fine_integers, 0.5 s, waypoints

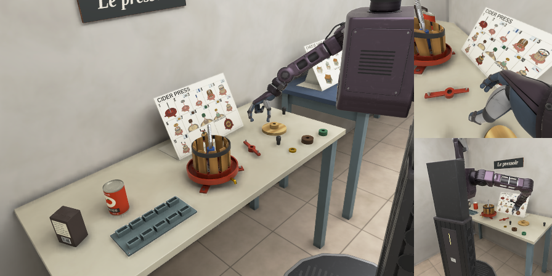R 455 -292 100, -10 34 -94, 98 20 -4, 53, tips 12 7 105, 20 72 105, 6 72 105, -8 33 56, -18 32 50. Base. Camera 8 852 670, 47 -75 -47, -87 -49 -8
45533,-29169,10008,-17966,-21823,-2829,5305,1228,659,10487,1971,7245,10537,571,7205,10514,-825,3344,5552,-1762,3246,4974,0,0,0

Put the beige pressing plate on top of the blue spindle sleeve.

43415,-40932,5830,-19648,-19961,-4417,5297,1235,668,10489,1968,7263,10537,567,7210,10510,-829,3348,5550,-1738,3236,4969,13,-13,0
